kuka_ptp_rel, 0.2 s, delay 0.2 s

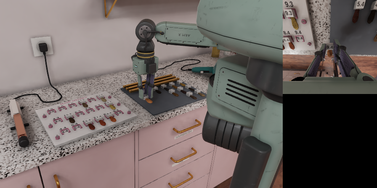R joints 69 106 -79 115 -71 93 50, 647 -65 73, 0 0 -100, -3 -100 0, 21. Torso joints 565. Base. Camera 0 416 476, 73 -52 -45, -58 -82 1

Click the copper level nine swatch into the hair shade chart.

PTP_REL {A1 -5.25, A2 0.64, A3 -1.17, A4 -0.64, A5 -0.07, A6 -1.45, A7 3.98}
GRIP(11.8)
